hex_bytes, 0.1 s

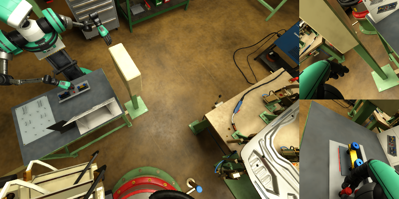R -770 1242 583, 0 100 0, 100 0 -1, 7, tips 15 36 124, 24 58 125, 6 58 125, -10 43 56, -22 42 51. L -419 1038 999, 0 100 0, -63 0 78, 96, tips 15 12 123, 21 -106 124, 4 -106 125, -13 -107 122, -28 -104 102. Base. Camera 1415, 2 94 35, 100 -2 0

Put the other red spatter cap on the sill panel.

7FD80480F800800800FFF800800800800800800800800800800800800800800800800800800800800800000800800800800800800800800800800800800800800800800800800
